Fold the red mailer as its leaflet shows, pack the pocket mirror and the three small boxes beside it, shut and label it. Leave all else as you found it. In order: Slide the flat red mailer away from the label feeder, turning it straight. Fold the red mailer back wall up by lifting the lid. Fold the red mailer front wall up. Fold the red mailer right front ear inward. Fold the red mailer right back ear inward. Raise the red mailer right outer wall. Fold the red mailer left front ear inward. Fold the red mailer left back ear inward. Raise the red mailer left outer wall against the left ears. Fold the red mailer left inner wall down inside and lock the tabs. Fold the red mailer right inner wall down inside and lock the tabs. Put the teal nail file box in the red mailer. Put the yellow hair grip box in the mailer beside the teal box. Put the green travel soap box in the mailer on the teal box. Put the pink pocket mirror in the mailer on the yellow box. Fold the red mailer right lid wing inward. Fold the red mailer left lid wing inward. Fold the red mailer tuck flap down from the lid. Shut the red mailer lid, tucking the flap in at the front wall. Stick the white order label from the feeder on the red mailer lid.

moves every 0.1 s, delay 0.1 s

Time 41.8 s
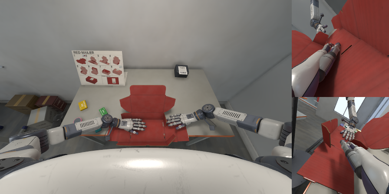C556 R564677302473594480404473503030t555604574i527644597m504653602r482645598l460623585e631584264 L477692304535593506407535506031t556396574i529355593m505344599r482355597l460377585e387606265 E500556

R543509480504511503500m500500499 Li499504506m498506507
R534511472505513504500m499500500 Lt500500501m498506507
R524512465506513504500 Lt499500501r500502502
R516511463506513504500e506495466 Lt501501501i499505506m498506507r500500501
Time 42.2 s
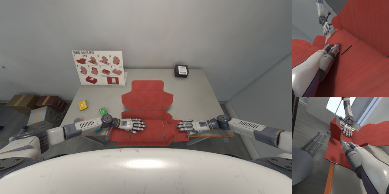C556 R580681293466593489407468515029t555604574i526644597m505653601r482645598l460623585e636580251 L477692304536593506407535507031t555396575i528355595m505345600r482355597l460377585e387606265 E500556

R508508472504509503500e502501472 Lm498507507r500499499
R504505486e500502485 Li499505506r500499500
R501502498501501500500 Lt501501500i499505506m498507507
Li499505507
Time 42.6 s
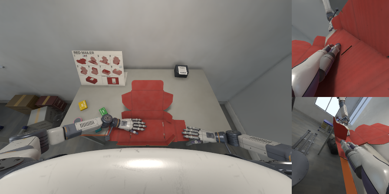C556 R584684282461592500411463525029t555604574i526644597m505653602r482645598l460623585e637580242 L477692304536593506407535507030t555396575i527356595m504346601r482355597l460377585e387607265 E500556

Lt501500500i499506507m498507507
R499500497 Lt499500500i499506507
R497502489501504500500 Lt499500500i499507507m498507508
R496504481502507500500 Lt501500500m499507508
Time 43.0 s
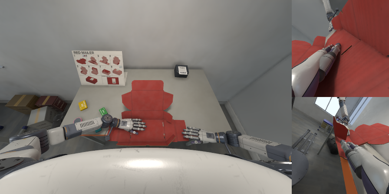C556 R584684282462592500411463525029t555604574i526644597m505653602r482645598l460623585e637579241 L477692304536593506407536507030t555396575i527355596m504346601r482355597l460377585e387607265 E500556

R495505475502509500500
R494505472503510500500 Lt501500500m499508508
R494506469503511500500
R494507467503511500500
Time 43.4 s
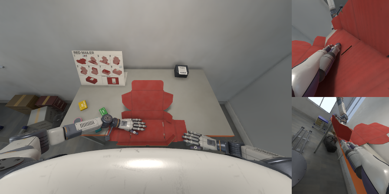C556 R583685275462592506413462533029t555604574i526644597m505653602r482645598l460623585e636580228 L477692304536593506407536507030t556396575i527356596m504346602r482355597l460377585e387607265 E500556

R493510465504513500500e479510441
R491514461505515501500e466518431 Li499507507m500508508
R492524469506514503500e455531439
R493535487506510506500e450547464
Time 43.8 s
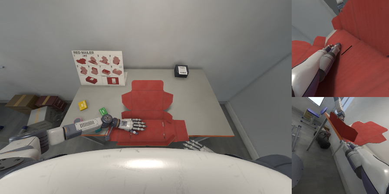C556 R579689259464591520422459547029t555604574i526644597m505653602r482645598l460623585e628585205 L477691304536593506407536507030t556396575i527356596m504347602r482355597l460377585e387607265 E500556

R494533510505506506500e458548489 Li499507507
R496519526502503504500e474535503 Li499507508m500507507
R498503532e487519506
R499495529e494510505 Lm500507508
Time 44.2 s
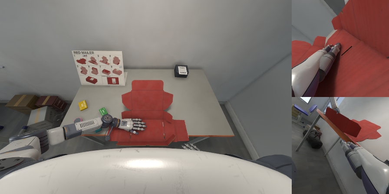C556 R577700260460587530430450551029t555604574i526644597m505653602r482645598l460623585e612601196 L477691304536593506407536507030t556396575i527356596m504347602r482355597l460377585e387607265 E500556

R499485520e498500498
R501476511500499499500e502491490
R500466509499496498500m500499501
R499458514497492495500 Lm501507507
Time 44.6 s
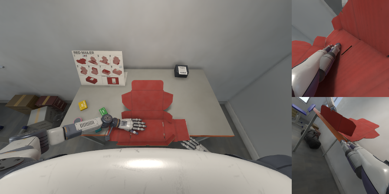C556 R577695268460587529430451551029t555604574i526644597m505652602r482645598l460623585e610602196 L477691304536593506407536507030t556396575i527356596m504346602r482355597l460377585e387607265 E500556

R494459522496488494500
R487465530496484494500e540473538
R482474534497483495500m500502499e535483551
R479481535497482494500m500502498 Li501507507
